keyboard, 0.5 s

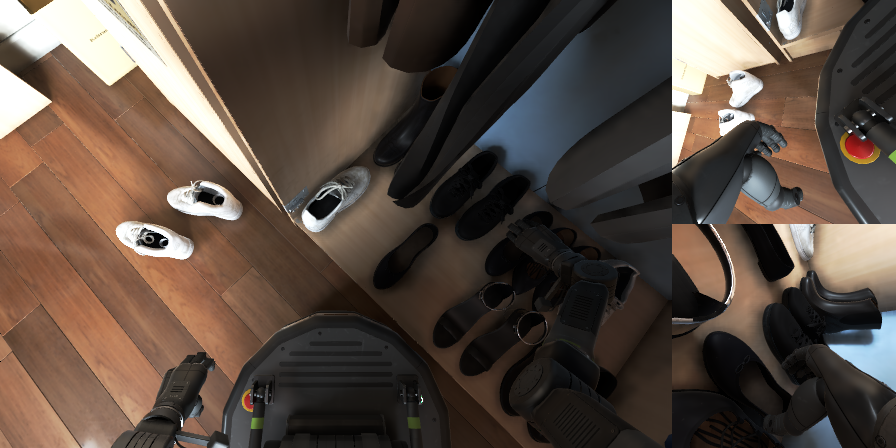R 526 793 136, 44 86 27, -71 14 69, 72, tips 15 4 124, 21 90 125, 4 90 125, -13 91 122, -27 91 109. L -288 698 -200, -12 94 -33, -1 -33 -94, 63, tips 15 -8 124, 21 -86 125, 4 -86 125, -13 -86 122, -27 -88 110. Base. Head 0 46. Camera 869, 0 97 23, 100 0 0

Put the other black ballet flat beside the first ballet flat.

R> d7 f42 w8
